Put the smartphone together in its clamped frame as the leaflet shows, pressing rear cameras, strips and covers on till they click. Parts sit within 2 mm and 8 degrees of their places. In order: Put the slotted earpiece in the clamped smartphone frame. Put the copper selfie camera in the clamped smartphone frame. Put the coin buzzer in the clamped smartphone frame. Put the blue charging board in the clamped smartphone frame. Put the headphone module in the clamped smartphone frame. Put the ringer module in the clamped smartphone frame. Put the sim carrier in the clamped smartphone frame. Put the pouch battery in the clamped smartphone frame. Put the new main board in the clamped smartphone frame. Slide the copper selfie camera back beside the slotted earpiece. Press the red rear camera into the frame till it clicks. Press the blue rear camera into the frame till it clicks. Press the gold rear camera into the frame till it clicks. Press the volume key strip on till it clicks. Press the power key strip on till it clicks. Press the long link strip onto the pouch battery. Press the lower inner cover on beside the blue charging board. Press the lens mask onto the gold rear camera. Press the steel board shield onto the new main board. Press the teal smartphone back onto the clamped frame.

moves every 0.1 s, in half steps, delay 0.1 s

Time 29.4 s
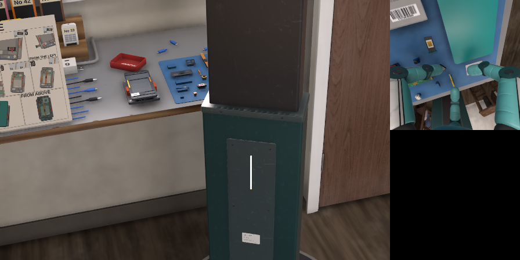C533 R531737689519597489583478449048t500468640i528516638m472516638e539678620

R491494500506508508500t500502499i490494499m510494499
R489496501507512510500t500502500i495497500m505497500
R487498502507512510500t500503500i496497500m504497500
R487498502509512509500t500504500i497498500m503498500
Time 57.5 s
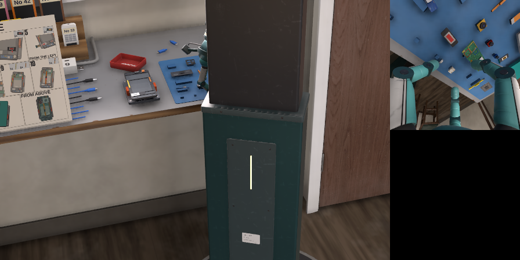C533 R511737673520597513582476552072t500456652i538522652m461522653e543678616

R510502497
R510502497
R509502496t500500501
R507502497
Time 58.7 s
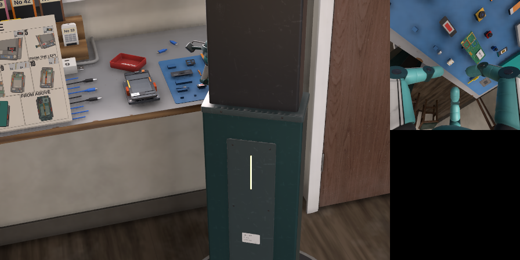C533 R513734672520597512582477552041t500471637i525514637m475514637e543677614

R486502498494500510500t500503499i490494499m510494499
R483502497494500510500t500505500i495497500m505497500
R483502497494500510500t500508500i495497500m504497500
R483502497495500509500t500505500i499500500m501500500
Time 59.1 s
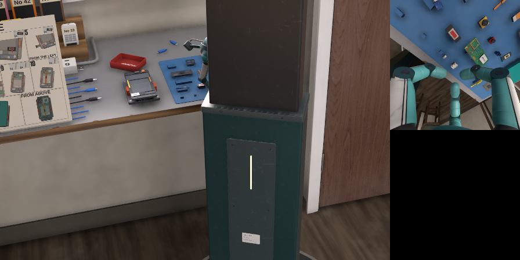C533 R510735671513599508583485553023t500476637i515509637m485509636e543678616

R486504498495500509500t500504497i492495495m508495495
R486504498495500507500t500501500i499500500m501499500
R487502500495500507500t500504501
R488502499495500507500
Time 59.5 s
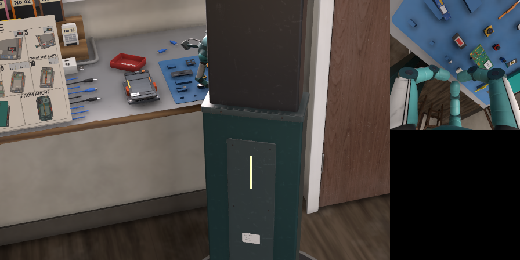C533 R506735671507600504584491554014t500481636i511506635m489506635e542678617

R490502498496500506500t500504498i495497497m505497497
R492502497498500505500t500502499i501500500m499500500
R492500497498500505500t500501500
R493500499497500504500
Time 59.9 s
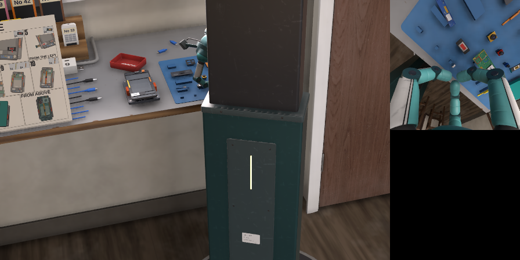C533 R504736670503600502584496554010t500485635i511506635m489506635e542678617

R496500500497500504500
R496502500
hold
hold
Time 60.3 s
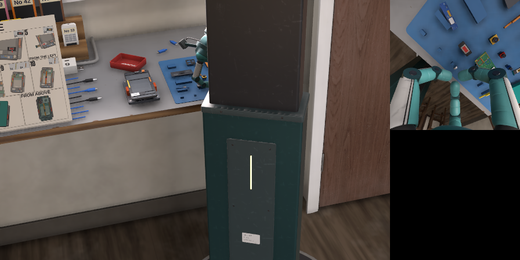C533 R503736670501600500584499554014t500485636i513508636m487508636e541678618

hold
R500496500498500501500t500494500i505503500m495503500
R499494498t500488500i510506500m490506500
R501496497494504501500t500484501i514508500m486508500
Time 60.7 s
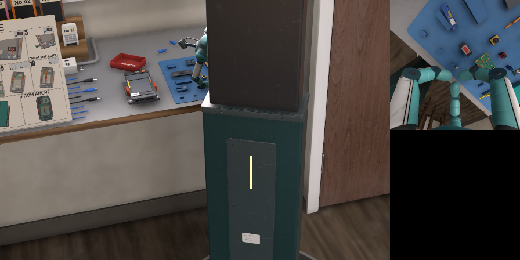C533 R503735670500600500584500554023t500479636i517510636m483510636e541678618

R501498493489506501500t500484506i516509508m484509508
R501498493487508502500t500485512i514508512m486508512
R502500490487510502500i510506511m490506511
R502500490485512501500
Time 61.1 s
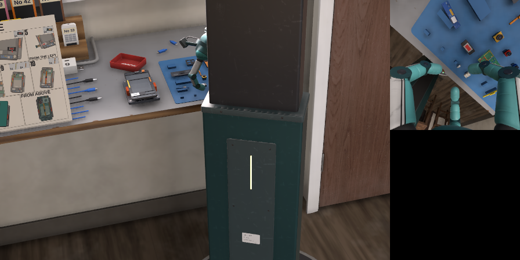C533 R503735668499600493587504550060t500462645i533519645m467519645e541678619

R501500488485510501500
R502500490485510501500t500498501
R502500490485510501500t500499499
R501500493487510500500
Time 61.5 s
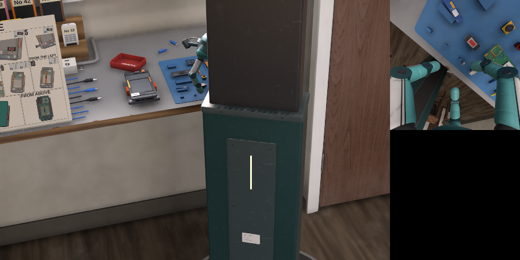C533 R503735666498598480591510541067t500458649i536521649m464521648e540678621

R499504494491508500500
R500506496496504500500
R501508497
R500508500
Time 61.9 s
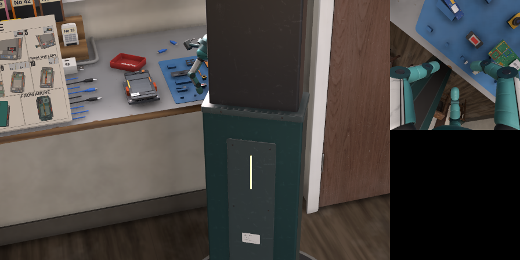C533 R503736664497597476592512537067t500458648i536521649m464521648e540678622

R500508500
R500506500
R500504500
R500504500
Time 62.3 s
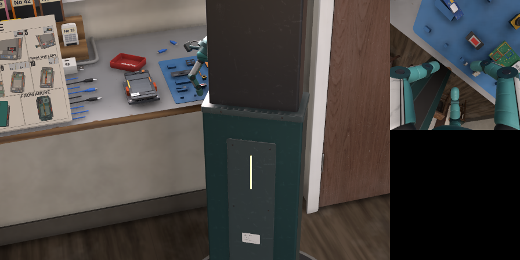C533 R503737664497597476592512537067t500458648i536521649m464521648e540678622

hold
R498500496
R497498493
R496498491
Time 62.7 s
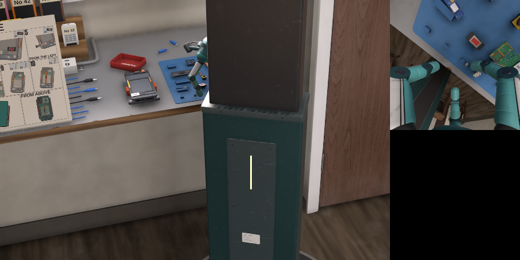C533 R503737664497597476592512537067t500458648i536521649m464521648e540678622

R493496490
R492494488
R492494488
R492496488
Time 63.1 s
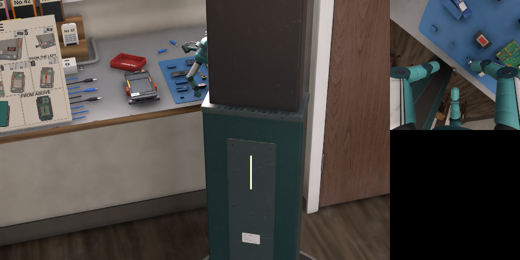C533 R501736662497597476592512537067t500458648i536521649m464521648e541678619

R492498488
R490498489
R488500488i496498499
R485500487i494497499
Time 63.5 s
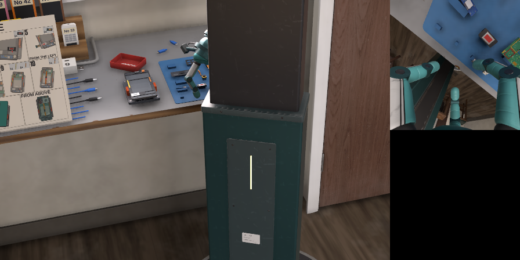C533 R501736660498597477592511537070t500458648i541524649m464521648e541678618

R483500488t500503497i491495496m503498496
R485498492t500507493i486492489m508496489
R487494495t500513489i482489488m510494489
R487492500502492504500i480489489m509495492
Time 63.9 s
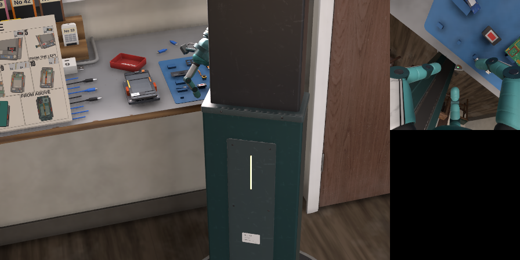C533 R500736659497597477593511535062t500464643i539523644m470517642e542678617

R496496506505492502500i487493495m509495497
R506498513507492501500i491495498m509495499
R510500515510492502500t500502500i490494500m511494500
R509500518512492501500t500504500i491495500m505497500
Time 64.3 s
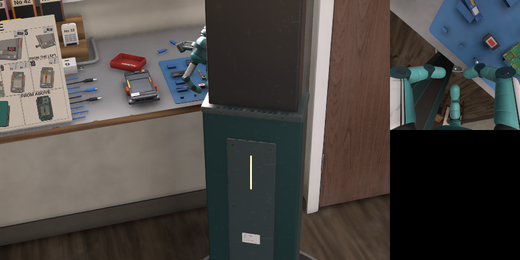C533 R500735661498598482590510542032t500472637i520511636m482511637e542678617

R506500517513492500500t500506500i496498500m505497500
R505500515513492498500t500506500i496498500
R504502513511492499500t500505500i498499500
R504502513509492500500t500505500
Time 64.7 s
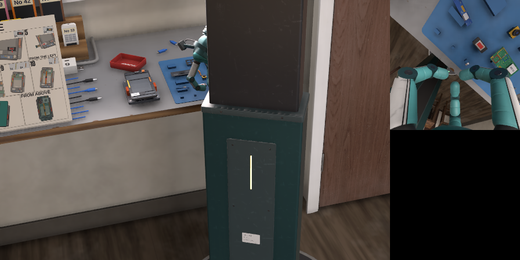C533 R501735664499599489588506547020t500478637i515509637m486508637e542678617

R507502514509492500500t500505500
R506502513508494498500t500501499i498499499m502499499
R505500511508496498500t500504497i494496496m506496496
R502500508506496499500t500502500i500500499m500500499
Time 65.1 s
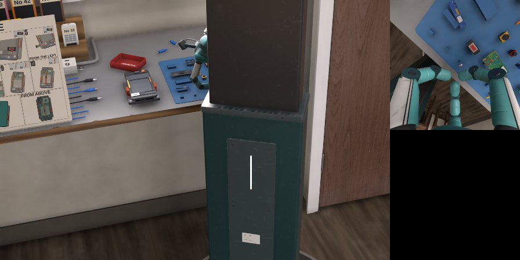C533 R502735667500600496586502552013t500483636i512507636m488507636e542678617

R501500506506496499500i501501501m499501501
R503500505m497502502
R503500505503498501500
R502502504502498499500
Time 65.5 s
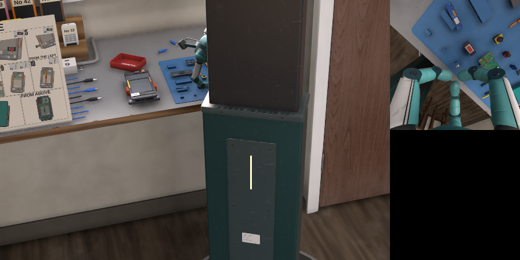C533 R502735668500600499585501553013t500485637i513507636m487507636e542678617

hold
R500500500
hold
R498498501501500502500t500498500i502501500m498501500
R488490512509500505500t500492500i507504500m493504500
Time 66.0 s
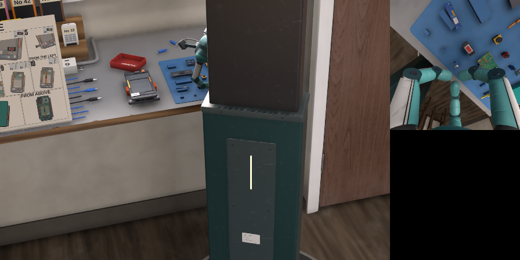C533 R503736669500600500584500554013t500485637i513507637m487507636e542678617

R477484522520494508500t500486501i512507500m488507500
R481486520535466517500t500484502i515509503m485509503
R488492512548438521500t500485507i516509510m484509510
R494496505553422514500t500488510i513507511m487507511
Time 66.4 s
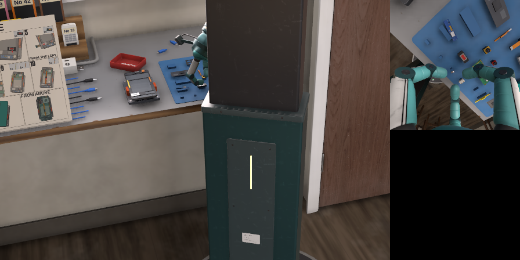C533 R499733673490598517575496567043t500470638i525515638m475515638e544677612

R495498503553418504500t500492508
R495498504543414488500m497502504
R494498505534414473500
R493496508530414466500
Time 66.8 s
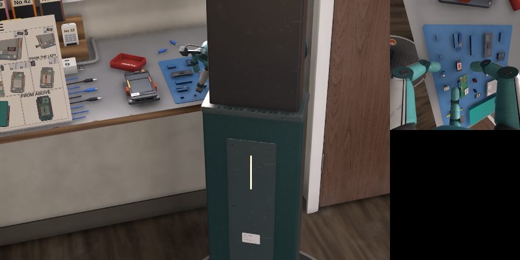C533 R497732674473589538524468592066t500460648i536521648m464521648e546677611

R495496504531414463500
R496496502530414461500t500499501
R497498499530414461500t500499501
R500502500530414461500
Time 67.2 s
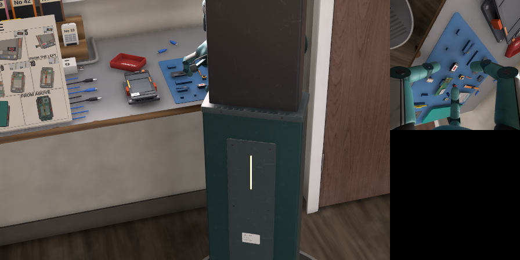C533 R496731675473587540457451576066t500459648i536521648m464521649e547677615

R502504499532416460500
R500506500532416460500
R500506500531416458500
R500506500523416456500
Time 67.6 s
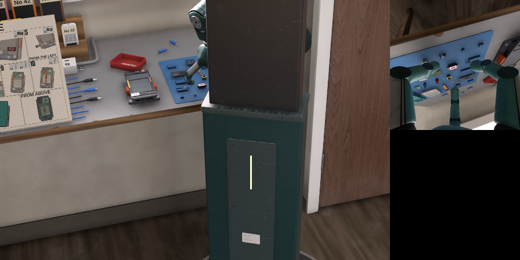C533 R496732675472586542411460522066t500459649i536521648m464521649e551677616

R498504501512418450500
R497502504499420447500
R497502504492420446500
R499504503493416452500
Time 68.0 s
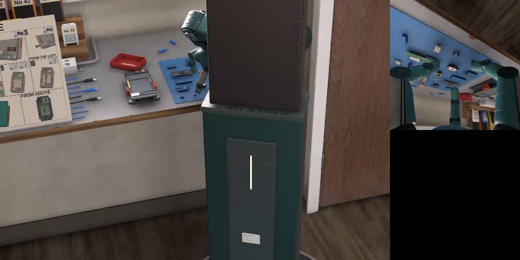C533 R496733675481593532407493463066t500459649i536521648m464521649e548677619

R500508500497418461500
R502516499500442476500
R502522499501470488500
R504514503501488497500
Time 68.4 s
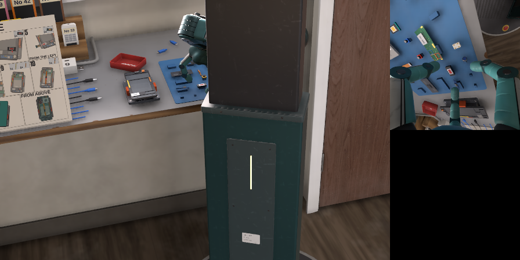C533 R496735675490597522434511425066t500459649i536521648m464521649e549677619

R506504508
R507498510
R507498510
R507498510
